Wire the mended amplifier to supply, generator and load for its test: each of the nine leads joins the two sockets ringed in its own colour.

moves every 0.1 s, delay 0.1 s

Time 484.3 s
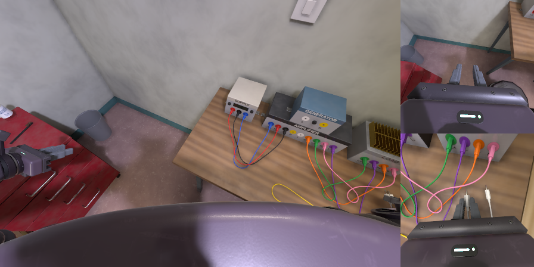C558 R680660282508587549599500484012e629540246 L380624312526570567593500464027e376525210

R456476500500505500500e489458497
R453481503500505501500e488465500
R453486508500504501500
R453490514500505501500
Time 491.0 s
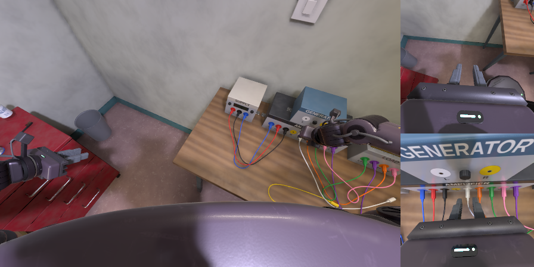C558 R615650343520586547593500462024e630548253 L395629310531573561589500454027e376526212

R495483492505483499500 L548515491496510502500
R494483492505483499500 L547515491496511503500
R494483491505482499500 L547515491496511503500
R494483491505482500500 L546514491497510503500
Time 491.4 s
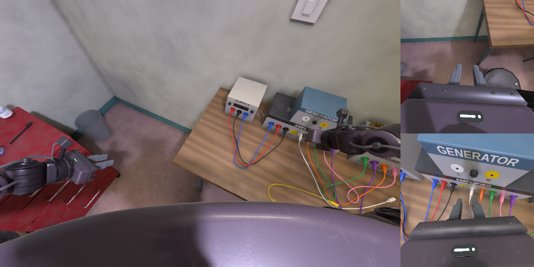C558 R612642340507582557599500488024e629534248 L416636307538578551580500440027e372531218

R494482491506483501500 L545515491497510503500
R494483490506483501500 L541513492497510503500
R493483489505482501500 L536511493497508502500
R493483489505482501500 L529509494498506502500
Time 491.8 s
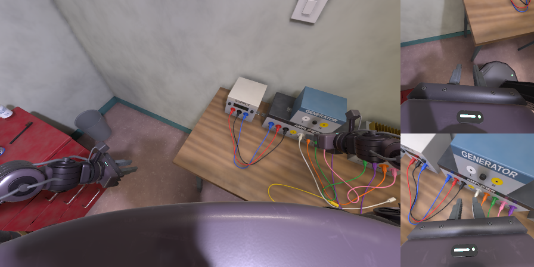C558 R609634336491577563599500515024e626523244 L436643304541582540570500429027e369542227

R493483489505483501500 L523508494499505502500
R494483489505484502500 L515505496499503501500
R494483490504485502500
R495488492503489502500
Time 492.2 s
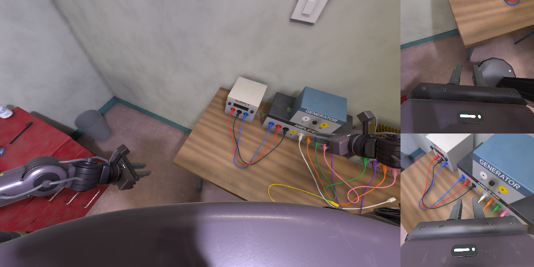C558 R607627331472572564592500540024e623516241 L447646302542584535565500424027e368551234

R497494496502495501500 L499499499
hold
hold
hold
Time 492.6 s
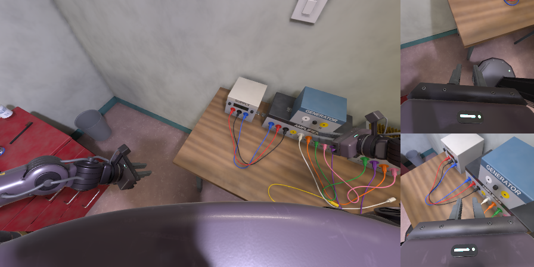C558 R605624329465569563587500549024e622514240 L447646302542584535565500424027e368551234

hold
hold
L499500499
hold
hold
L499500498
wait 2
B500497495
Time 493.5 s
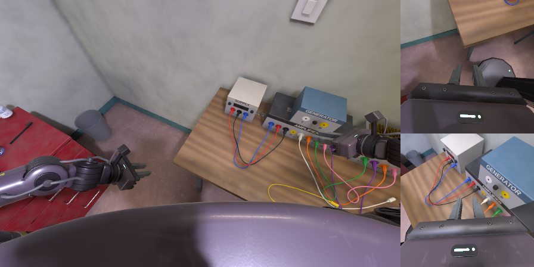C558 R605624329465569563587500549024e622514240 L447646302542584535565500424027e368551234

B500492487
B500486478
B499481469
B499476460
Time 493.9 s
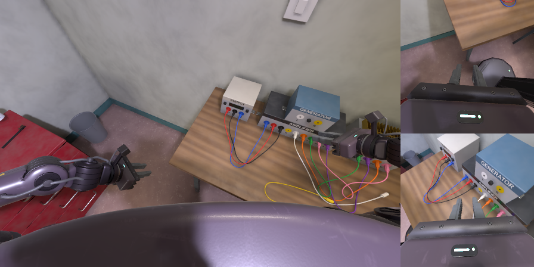C558 R606624329465570563587500549024e623514240 L447647302542584535565500424027e369551234

B498471452
L501499499 B498467445
B497463438
B497460433
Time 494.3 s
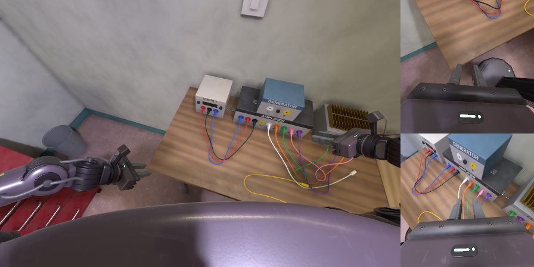C558 R606624329465570563587500549024e622514239 L447646302542584535565500424027e368551233

B497458428
B497456425
B496454422
B496452421
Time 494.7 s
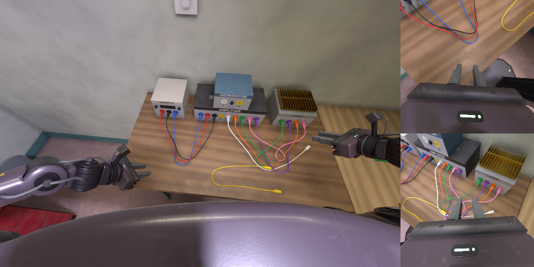C558 R606624329465570563587500549024e622514239 L447646301542584535565500424027e368551233

B496452420
B496453421
B496454423
B496456426
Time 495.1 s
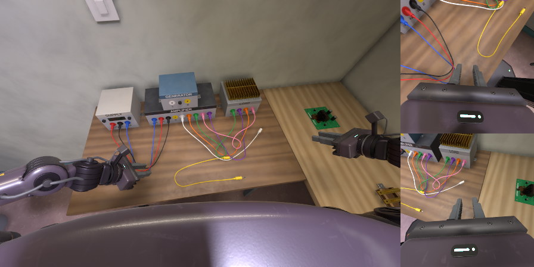C558 R605624329465570563587500549024e625514235 L447646301542584535565500424027e371551237

B496459429
B497461434
B498464441
B498468447
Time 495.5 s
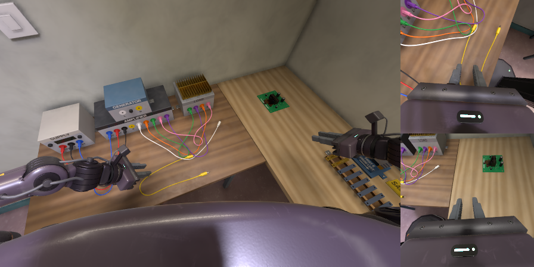C558 R605624329465569563587500549024e621514239 L446646301542584535565500424027e367551233

B498473454
B499478462
B500483471
B500488480
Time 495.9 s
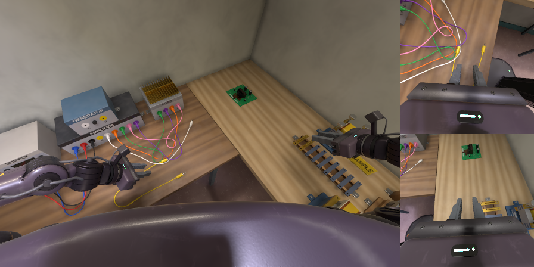C558 R605624329465569563587500549024e621514240 L446646302542584535565500424027e367551233

B500494489
hold
hold
hold
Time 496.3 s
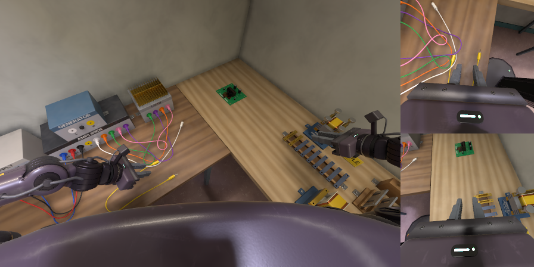C558 R605624329465569563587500549024e621514240 L446646302542584535565500424027e367551234

hold
hold
hold
hold
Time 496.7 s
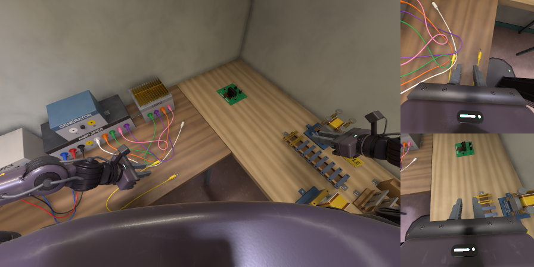C558 R605624329465569563587500549024e622514240 L447646302542584535565500424027e368551234

hold
L508502498500501500500
L519505498499503501500
L528509497499505502500
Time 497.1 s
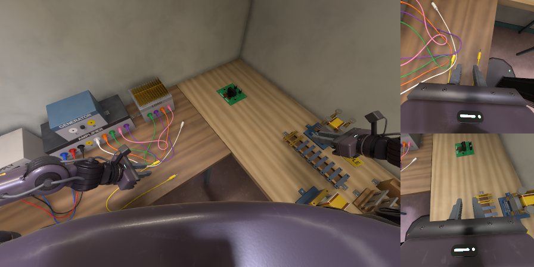C558 R605624329465569563587500549024e622514240 L448647302542584535564500423027e368553235

L533513498499506502500
L531520497498506502500
L525525497499506502500
L514525497499504501500
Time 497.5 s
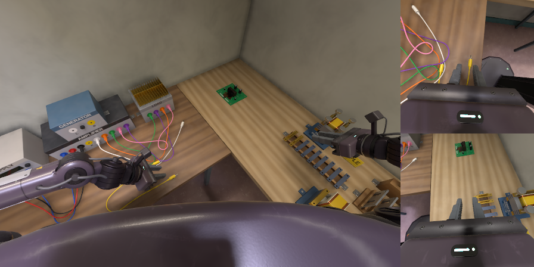C558 R605624329465570563587500549024e622514240 L461653301542586529557500418027e370567244

L504521497500502501500
L500512498
L499504499
hold
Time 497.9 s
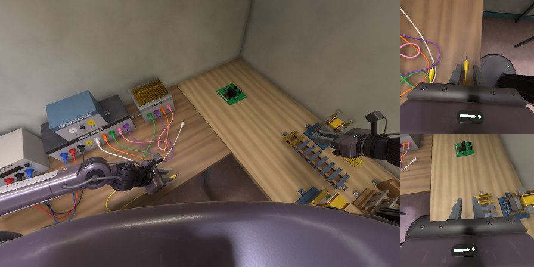C558 R605624329465569563587500549024e622514240 L465662301542587527554500416027e373575248

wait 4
L499499499
hold
hold
L501506501499500500500
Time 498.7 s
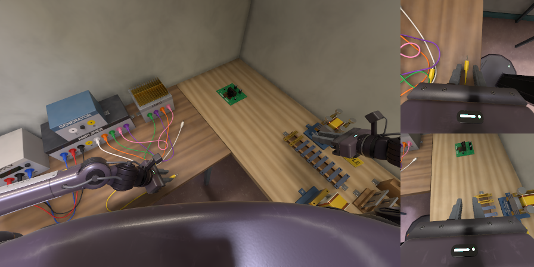C558 R605624329465569563587500549024e622514240 L465662301542587527554500416027e373574248

L502514503499499500500
L501517503500498500500
L500517501500498501500
L500514500
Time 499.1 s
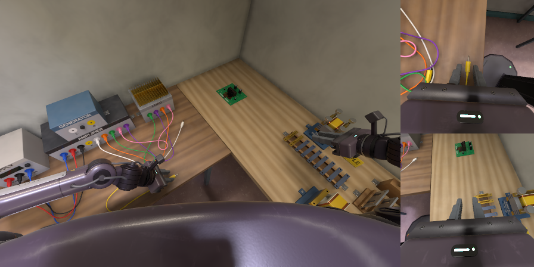C558 R605624329465569563587500549024e622514239 L466668302541587527556500417027e375578249

L500509499
L500505499
L500502499
hold
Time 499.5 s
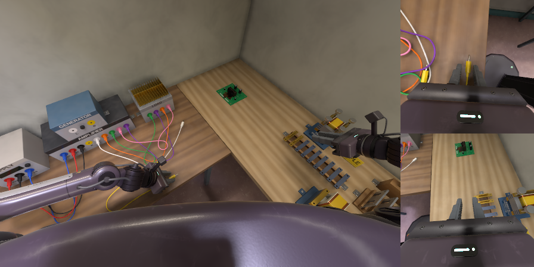C558 R605624329465569563587500549024e622514240 L466672302541587527556500417027e376580250

hold
L499499499500500500473
hold
hold
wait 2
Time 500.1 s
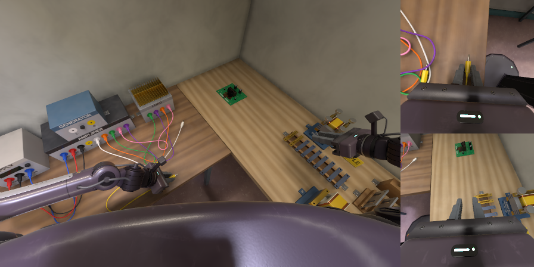C558 R605624329465569563587500549024e622514240 L466672302540587527556500417013e376581250

hold
L499498499
L499490499
L498480499
L496469498500496500500
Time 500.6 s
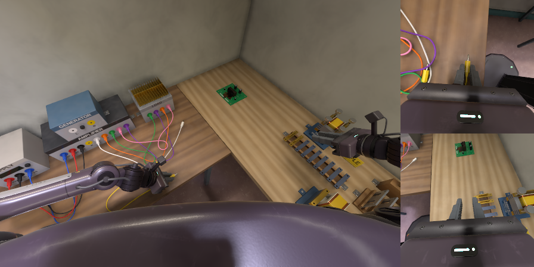C558 R605624329465569563587500549024e622514240 L466670302540587527556500417012e375580249

L493462499500492500500
L486462501500488500500
L479467503500484500500
L471474506500482499500
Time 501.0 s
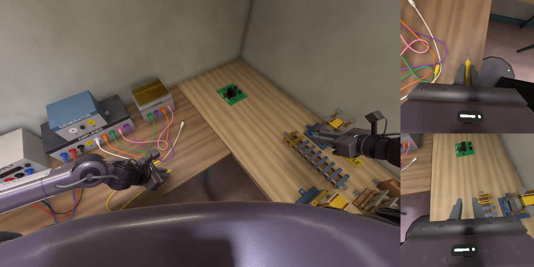C558 R605624329465569563587500549024e622514240 L462655302537587532565500424012e372571246

L465482509500482499500
L461490510500482500500
L460496509501482500500
L459499510501482500500
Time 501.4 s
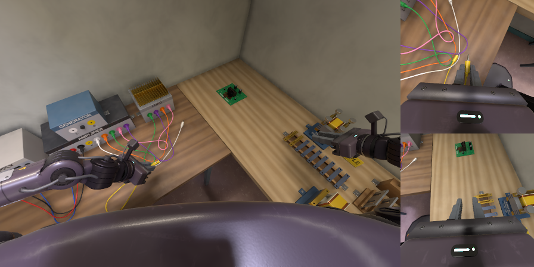C558 R605624329465569563587500549024e622514240 L448647306527587541583499445012e368559239

L459500510500482500500
L459500510500482500500
L459500509500483500500
L459500509500482500500
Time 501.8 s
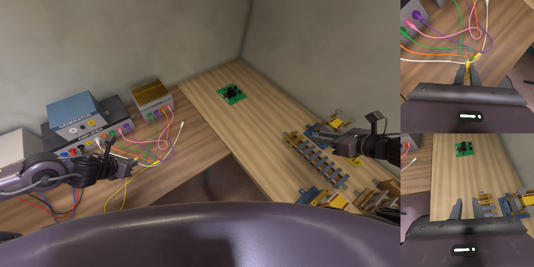C558 R605624329465569563587500549024e622514240 L430646310515587547595500470012e368550233

L459500509500482501500
L459500509501482501500
L459500509501482500500
L459500508500482500500
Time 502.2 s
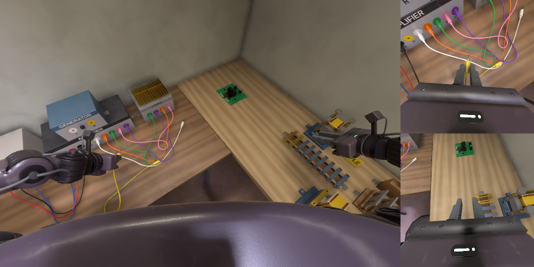C558 R605624329465569563587500549024e622514240 L412646314501587550600500497012e368545230

L459500508500482500500
L459501509500482500500
L460504509500483500500
L463509510500483500500
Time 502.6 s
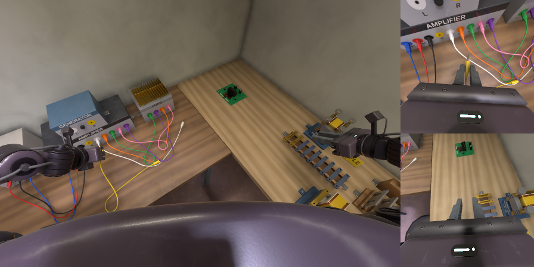C558 R605624329465569563587500549024e622514240 L393647318488587548597500525012e368544230

L465514512500482501500
L472519513500484501500
L479523512501487500500
L487523509500492500500
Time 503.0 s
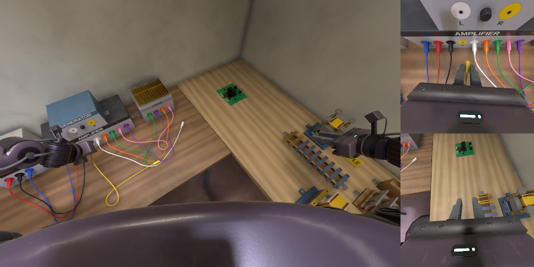C558 R606624329465569563587500549024e622514240 L378653323476587543587500549012e368551234

L493519507500496501500
L497510503
hold
L500499499
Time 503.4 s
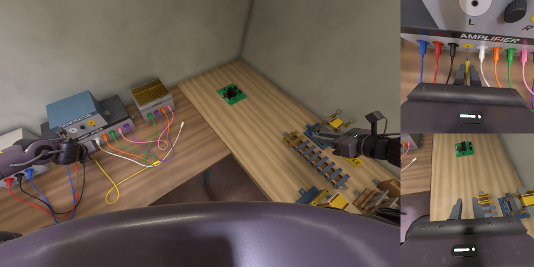C558 R606624329465570563587500549024e622514239 L374661327472587541583500556012e369558238

hold
hold
L500499499500500499500
L498499501
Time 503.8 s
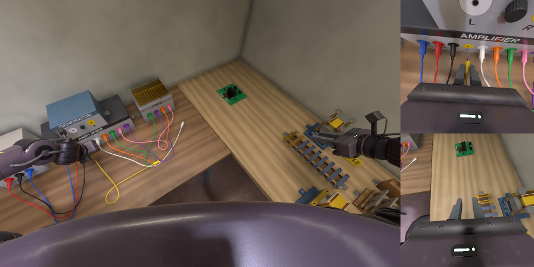C558 R605624329465569563587500549024e622514240 L374661327472587541583500556012e368559239

L495498505500498499500
L494498507
L494499507499499500500
L496500507e501503508
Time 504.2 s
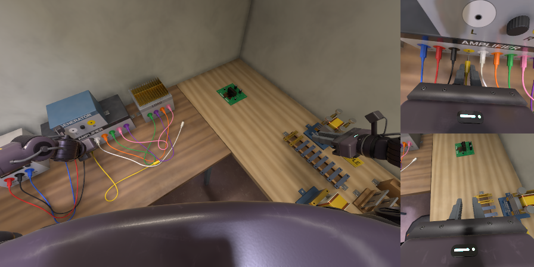C558 R605624329465569563587500549024e622514240 L372661329472587541582499557012e369559239

L496500506
L495498506
L496499505
L497499504
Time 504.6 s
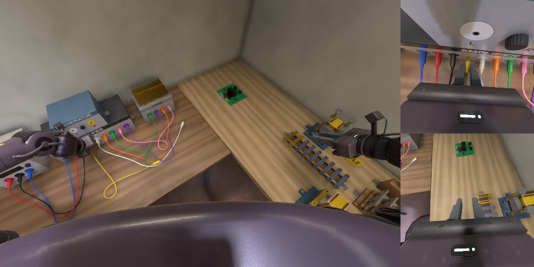C558 R605624329465569563587500549024e622514240 L370661332472587540582500557012e369560242

hold
hold
hold
hold
L497499504
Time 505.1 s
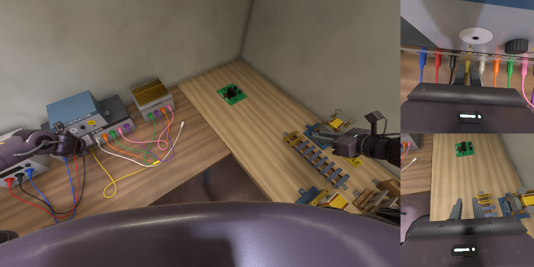C558 R605624329465569563587500549024e622515240 L370661333472587540582500558012e369561243

L495498506502500501500
L494497508
L492497510503500501500
L491496512504499502500
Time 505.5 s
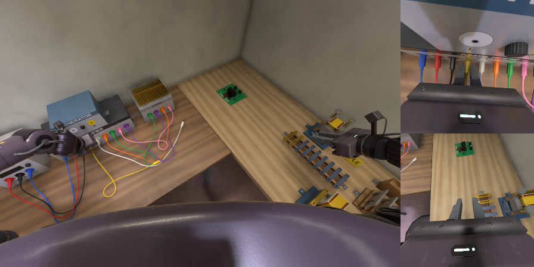C558 R605624330465569563587500549024e622515240 L369661334472587540582500557012e369562243

L490495512
L491495512
L492495511
L494497507503499501500
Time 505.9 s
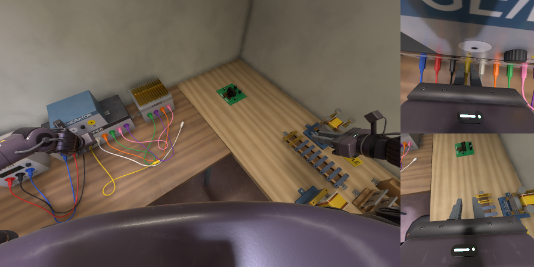C557 R605624330465569563587500549024e621515241 L368661335472587540582500557012e369562245

L497499504502499501500
L499500501501500500500
L500500499
L501500499
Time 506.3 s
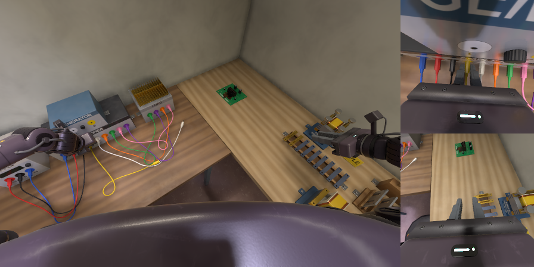C558 R605624330465569563587500549024e622515240 L368661335472587540582500557012e369562244

hold
hold
L501500499500500500512
hold
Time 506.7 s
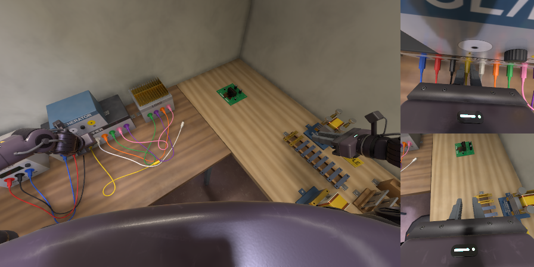C558 R606624329465570563587500549024e622515240 L369661334472587540582500557012e369562243

hold
L500500499
hold
hold
L501495497
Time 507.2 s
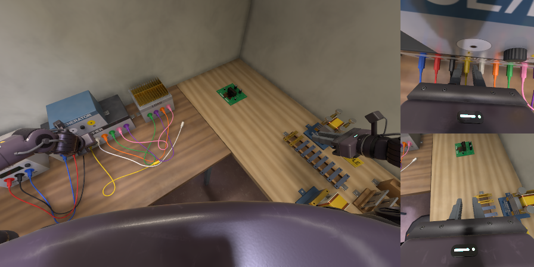C558 R606624329465569563587500549024e622514239 L369661334472587540582500557024e369562243

L504486493
L513477492500501500500
L524473493500502500500
L535476500500505500500
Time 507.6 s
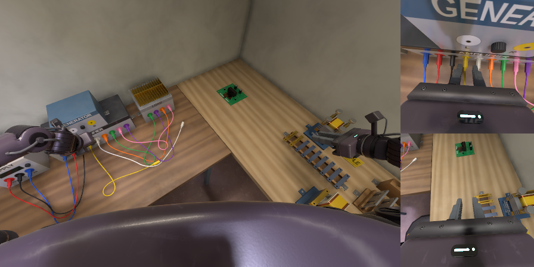C558 R606624329465569563587500549024e622514239 L373654332472587540583500556024e369558241

L544484509500508500500
L548493516500510500500
L549498520500511500500
L550501520500512500500
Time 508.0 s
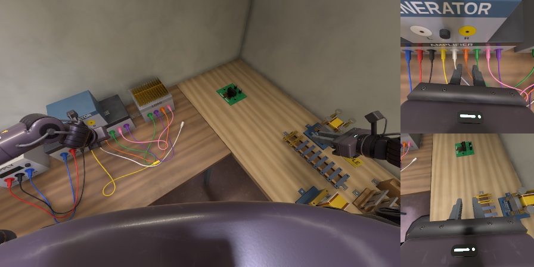C558 R605624329465569563587500549024e622514240 L392649337477587543589500546024e369561244

L550501520501512500500e511520528
L549500520501511499500e513518529
L549500519500511499500e516519530
L549500519500511500500e518519530
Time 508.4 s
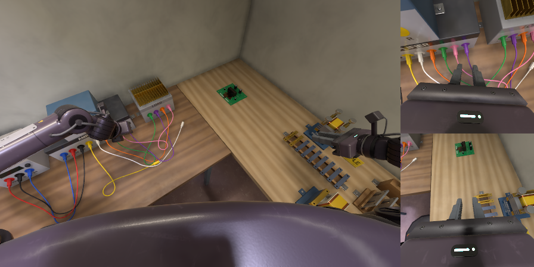C558 R605624329465570563587500549024e622514239 L414649347486587547596500529024e374570256

L549501520500512500500e521518531
L548500520501511500500e522516530
L548500519501511500500e524514529
L549500519500511500500e527512530
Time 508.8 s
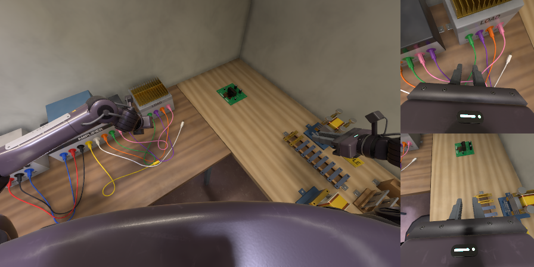C558 R605624329465570563587500549024e621514239 L436649356494587549599500512024e382578270

L549501519500511500500e529510529
L548501519501512500500e529508527
L548503519501512500500e531507525
L544509517500510499500e530507521
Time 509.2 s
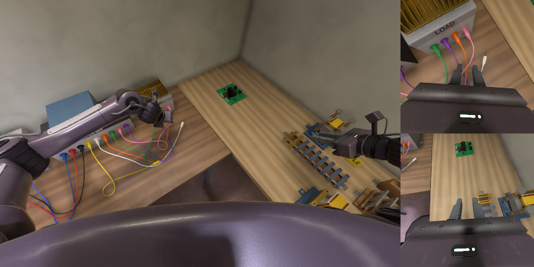C558 R605624329465570563587500549024e621514239 L458650366503587550600500494024e394582282

L536516514500509499500e527507516
L524522509501508500500e519507510
L511524503501505500500
L501519500
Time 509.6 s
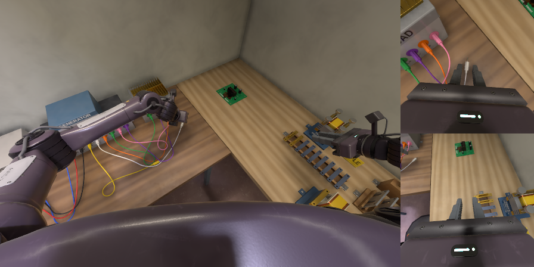C558 R605624329465569563587500549024e621514239 L472658372509587549598500481024e405585290

L498509498500501499500
hold
hold
hold
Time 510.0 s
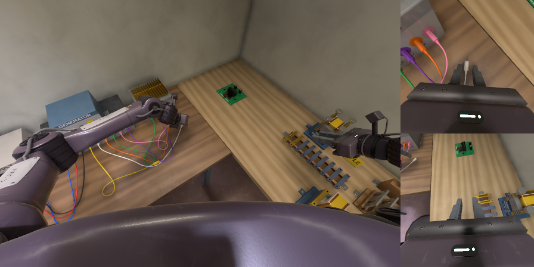C558 R605624329465569563587500549024e621514239 L472662372510587549598500480024e406587289

L499506501
L499513503
L499517502
L499517501
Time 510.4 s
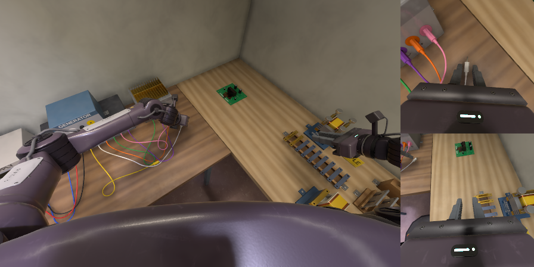C558 R605624329465569563587500549024e621514239 L472666373510587549598500480024e407588289

L499514500
L499509500
L499504499
L499501498
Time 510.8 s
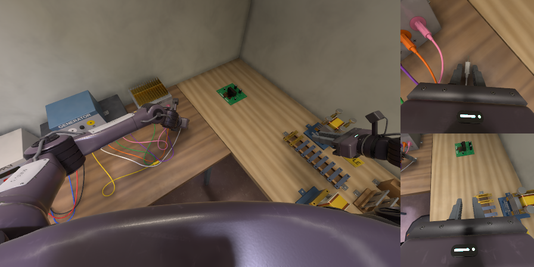C558 R605624329465569563587500549024e621514239 L472672373510587549598500480024e409590289

hold
L499500499500500500476
hold
hold
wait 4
